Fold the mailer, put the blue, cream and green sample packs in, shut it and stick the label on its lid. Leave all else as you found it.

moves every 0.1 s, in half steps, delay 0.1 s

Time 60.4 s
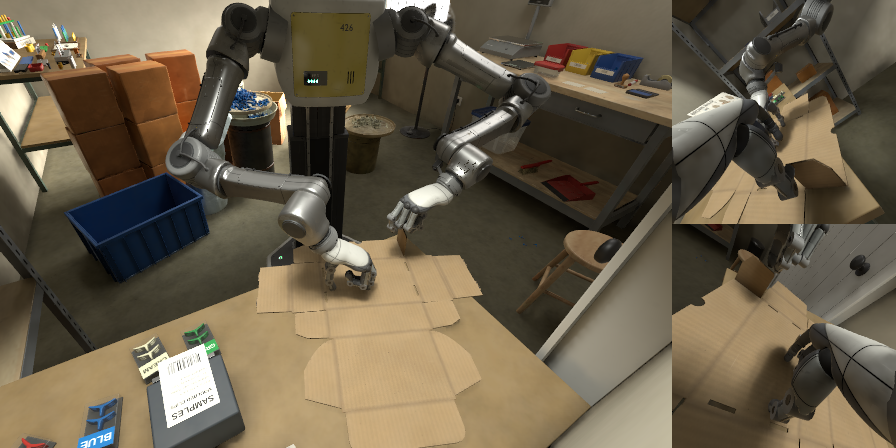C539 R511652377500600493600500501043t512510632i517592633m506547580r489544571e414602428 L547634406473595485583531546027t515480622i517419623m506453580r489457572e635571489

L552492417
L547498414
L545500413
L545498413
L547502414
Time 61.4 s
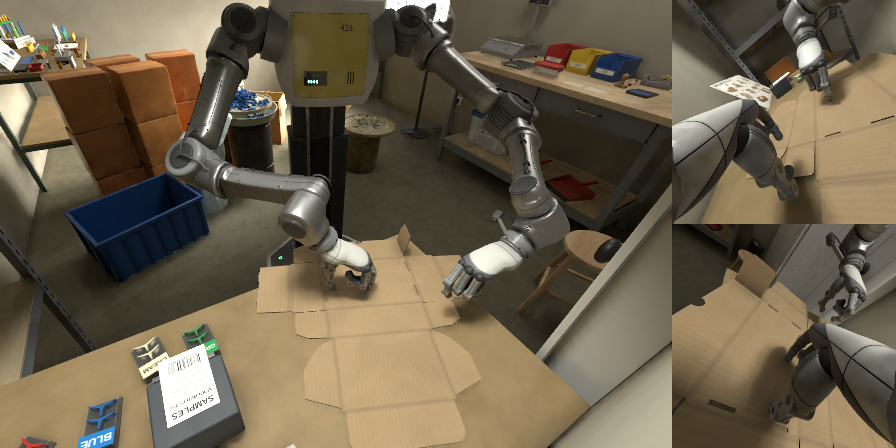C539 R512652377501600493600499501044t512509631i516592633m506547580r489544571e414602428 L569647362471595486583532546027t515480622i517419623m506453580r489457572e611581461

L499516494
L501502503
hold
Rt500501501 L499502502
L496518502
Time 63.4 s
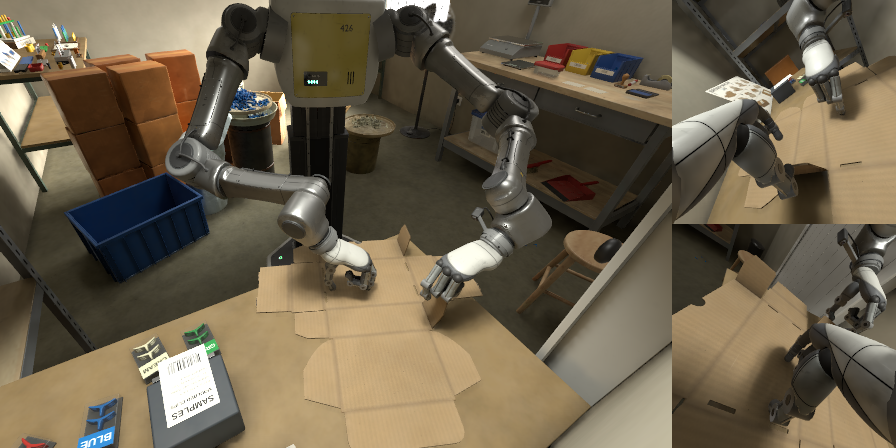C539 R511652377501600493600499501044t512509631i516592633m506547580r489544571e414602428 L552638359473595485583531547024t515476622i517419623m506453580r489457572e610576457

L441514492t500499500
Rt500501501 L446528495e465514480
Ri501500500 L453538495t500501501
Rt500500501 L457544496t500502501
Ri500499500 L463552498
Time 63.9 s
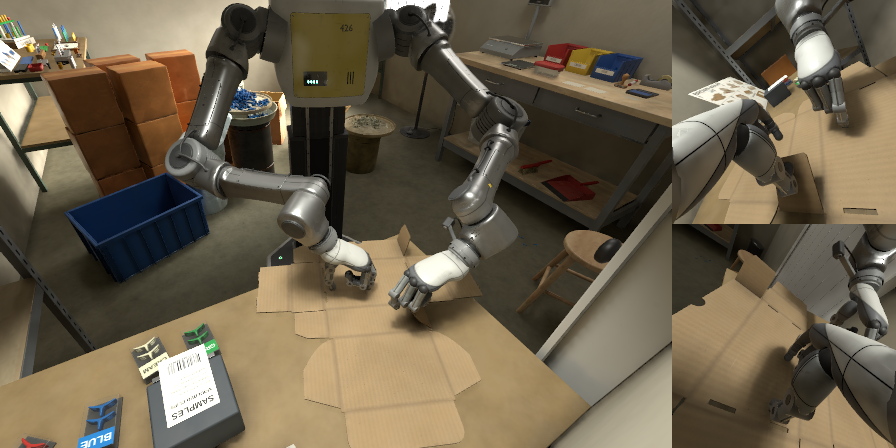C539 R511652377500600493600500500043t512510632i517593633m506547580r489544571e414602428 L538646357473595485583531547024t515476622i517419623m506453580r489457572e601581453

L477546499t500502500
L509494504t500502500
L542442509
L564418508t500503501e556454517
Rt500499500 L570422517t500501500e556454520
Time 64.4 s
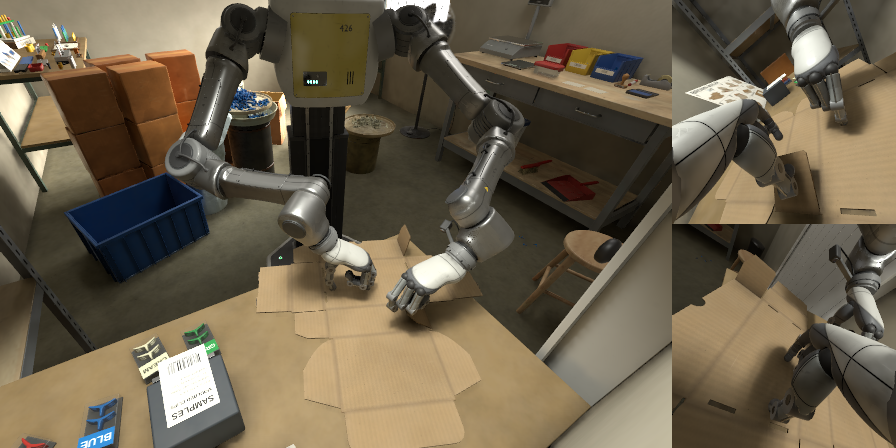C539 R511652377500600493600500500043t512510632i516592633m506547580r489544571e414602428 L543641358473595485583531547026t515479622i517419623m506453580r489457572e606578455

L566442541e562468541
L560460566499502502500e569482559
L553478587499502504500e570490575
L543488598499504504500e564494580
L539494602499504504500e558494583
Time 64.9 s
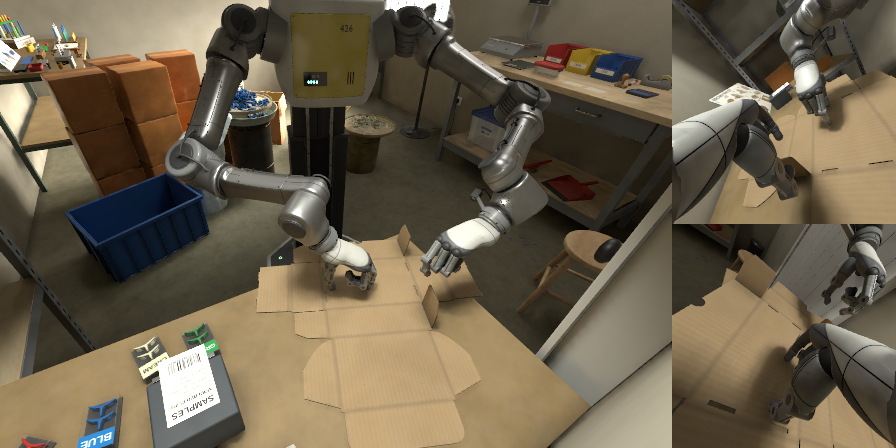C539 R512652377500600493600500500043t512510632i516592633m506547580r489544571e414602428 L559632376471594484583533546027t515479622i517419623m506453580r489457572e626572473

Ri500501501 L539496602498504506500e553492587
L540496600
L544500593498502506500
L557522573497502508500
L572544547497504512500
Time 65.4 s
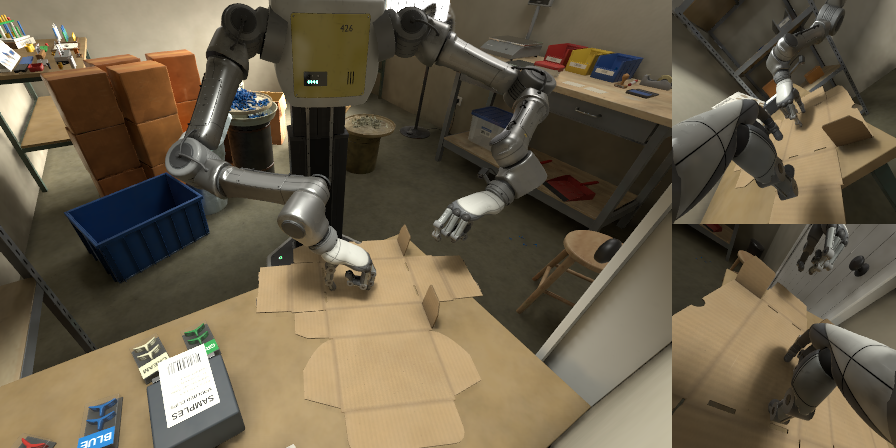C539 R512652377501600493600499501043t512510632i516591633m506547580r489544571e414602428 L572633400467592481582538543027t515479622i517419623m506453580r489457572e638571497

Ri500502500 L579560518496502514500
L573564498494502513500
Ri500502499 L544540495497500508500
L513514499
hold
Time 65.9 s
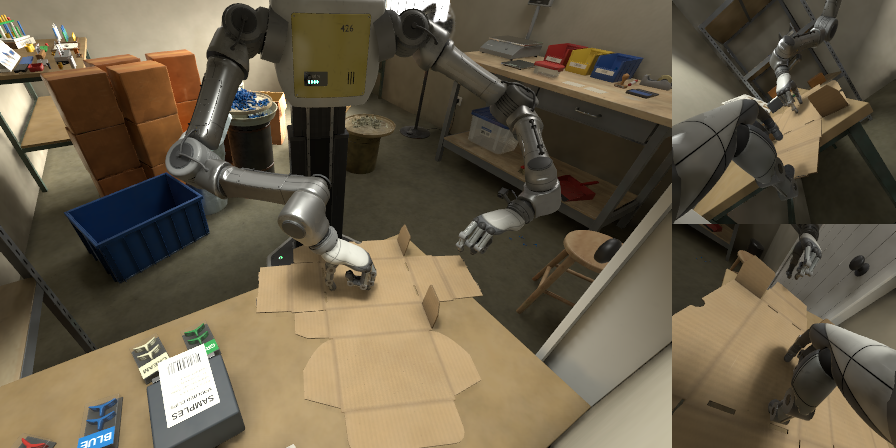C539 R512652377501600493600499500044t512509632i516593633m506547580r489544571e414602428 L586645401458588478578547541027t515479622i517419623m506453580r489457572e634583501

hold
Ri500499501 L497526501e490512489
L494556501e480530482
Ri500499500 L490558501e478534483
L484542499
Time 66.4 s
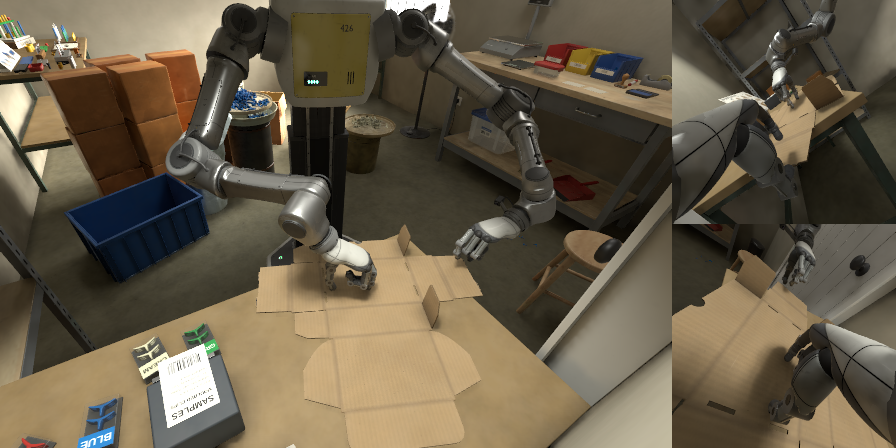C539 R512652377501600493600499501044t512509632i516592633m506547580r489544571e414602428 L585654401458588479578547541027t515479622i517419623m506453580r489457572e631588499

L473520497498500499500
Rt500501500 L463502495
L467484495502500497500
L474468495503500495500
L481446492503500492500
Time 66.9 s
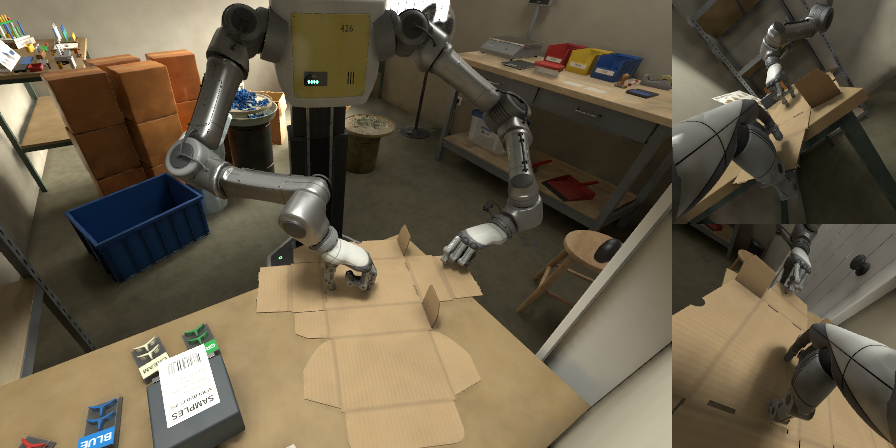C539 R512652377500600493600500500044t512510632i516593633m506547580r489544571e414602428 L578654400460589480579545541027t515479622i517419623m506453580r489457572e631588498

L481428490505500489500e525438480
L471418486506500487500e524424470
L459418483507500486500
L447424482510500485500t500498500
Ri500499501 L438432481510500485500
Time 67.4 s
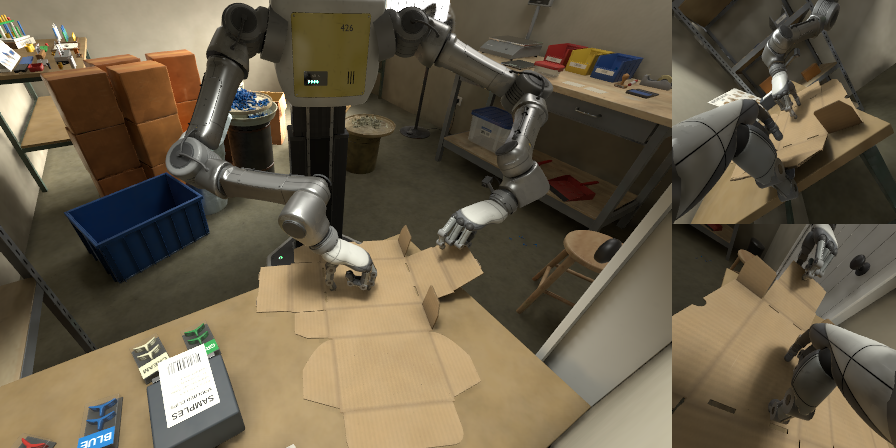C539 R512652377500600493600500500043t512510632i516592633m506547580r489544571e414602428 L569634396471595485584532544028t515481622i517419623m506453580r489457572e636569490

L428442479507502486500
Rt500500499 L419452478507500486500
L413466476507500486500
L424476481506500487500t501498500
L490486493503500492500e491484477
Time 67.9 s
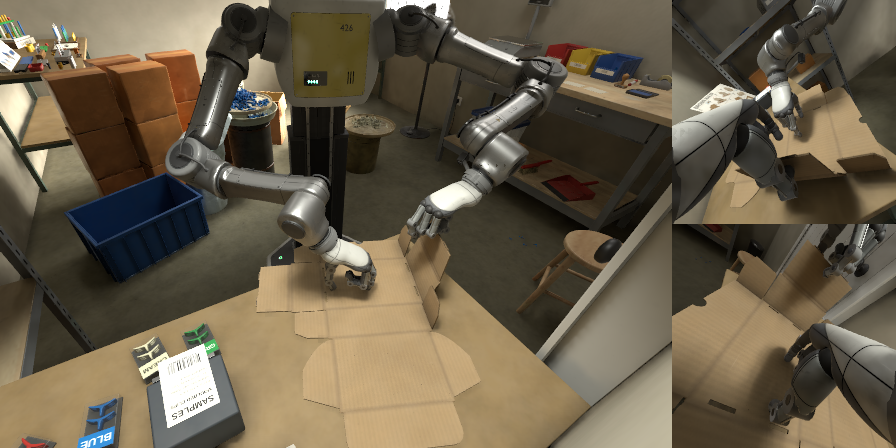C539 R512652377502600493600498501044t512510631i516592633m506547580r489544571e414602428 L549623391484598493587517545027t515480622i517419623m506453580r489457572e630560474

Ri501499500 L564494508e520478525
Rt500500501 L602494516
L599488517
L558490510
L517496504t500501500
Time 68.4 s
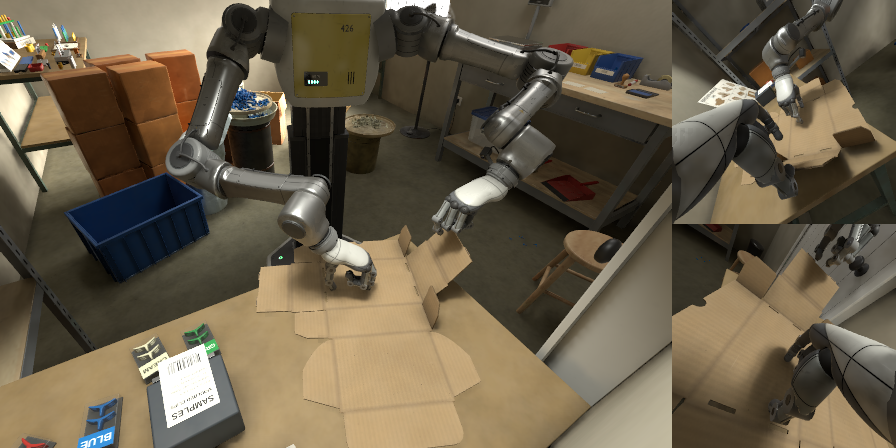C539 R512652377501600493600499500043t512509631i516592633m506547580r489544571e414602428 L569621393485599492588517545026t515478622i517419623m506453580r489457572e636555483

Ri501500499
hold
hold
Rt500499501i499500501 Lt499502503i500496505m500500505
Lt497510509i502486511m499495524r500501514
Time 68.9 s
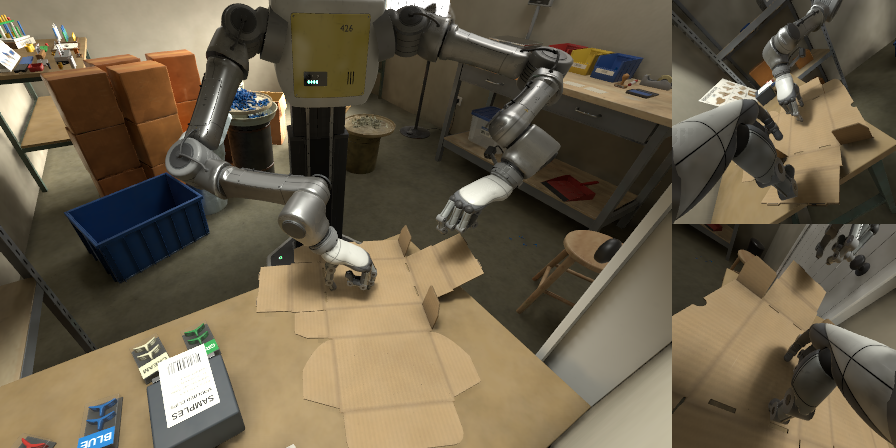C539 R512652377500600493600500500043t512510631i517592632m506547580r489544571e414602428 L569621393485599493588516545028t515480623i517418625m506453581r489457572e636555483

L497498501t495522511i504476511m499470547r499491539
Ri500501500 Lt495525507i505478506m500443547r497452557
Ri500502500 Lt497520502i505484501m501447529r499433544
Li505492499r501442518
Rt500499500 Lm501483500r502475500
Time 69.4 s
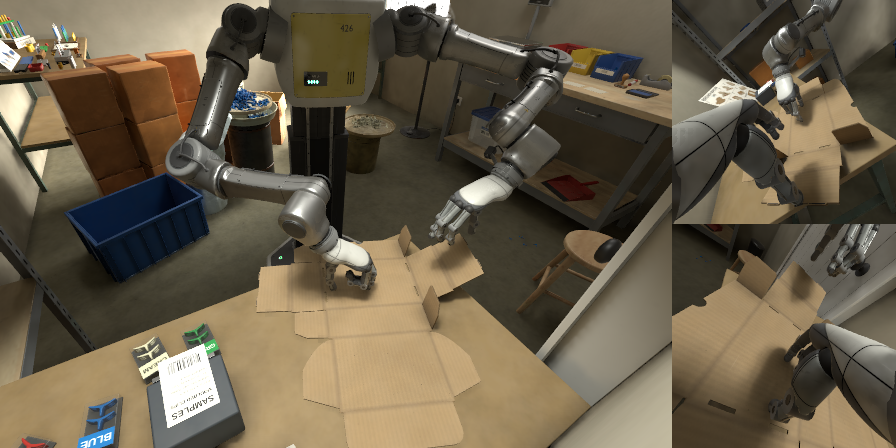C539 R512652377501600493600500501043t512510632i516592633m506547580r489544571e414602428 L569621393485599493588516545100t509509633i523388635m506397635r488397633e636555483

Lm500491500r501490498
Lt500501500
R494500501 Lt500497501i500505501m500503500r500501500
R492466497t500499500i499501500 Lt501493501i500508501m500508500r500508500
R484432492501504496500t500500498i499499498 Lt502490501i500511501m500511500r500511500
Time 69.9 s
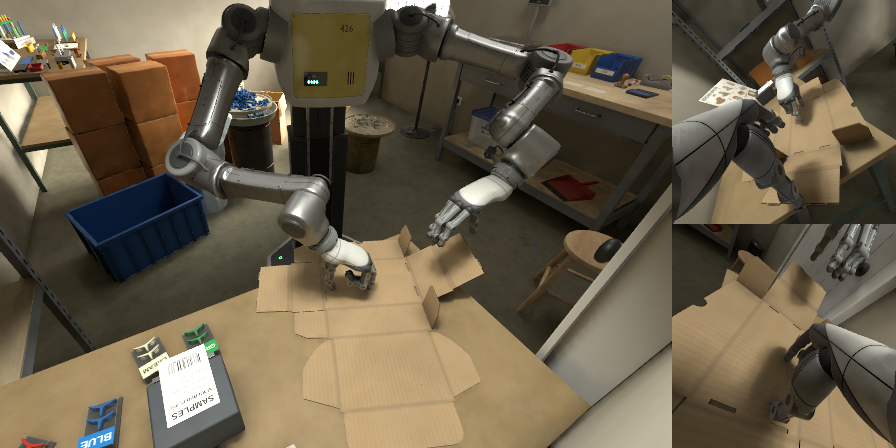C539 R511650377501600493600499500044t512510632i516593633m506547580r489544571e413601427 L569621393485599493588516545098t509507634i525392635m506392635r489391631e636555483

R459436475502510487500t501505495i500495495 Lt502490500i500511500m500511500r500511500
R431464460503516478500t502508492i500491492 L490498501501502498500t501491500i500510500m500511500r500510500
R417484448503520473500t501505495i500495495 L458508484500508493500t501491500i500504500m500505500r500505500
R413494443503522473500t501504496i500496495 L423520468499514490500t501497500i500504500m500505500r500505500
R415504440503520473500t501502498i501497498 L407524463499518487500t500498500i500504500e447518417
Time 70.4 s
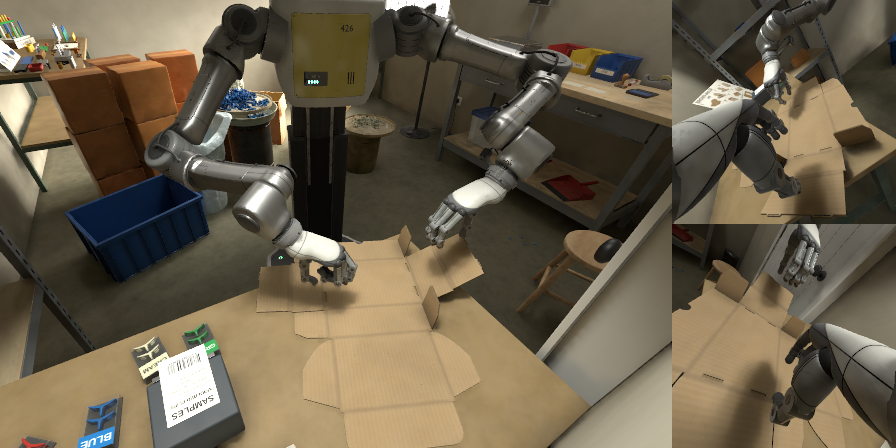C539 R495640366519598493597480485032t514517624i516584625m506547580r489544571e398599432 L561623390489599494591513540072t511493634i525404636m506405635r489404631e632558475

R425514439504518476500 L407524463498520484500t500498500
R452534438503514485500t500502499 L407524463497520486500t500491500i500504500m500503500
R481550442500508493500t501502500 L414530467498518489500t500501500i500501500m500501500
R499536466t500509501i501489497m500500498r500500499 L434550476498514492500t500500499i500499500
Rt500500499i500499500m500501500r500500501 L458574487499508494500m500499500
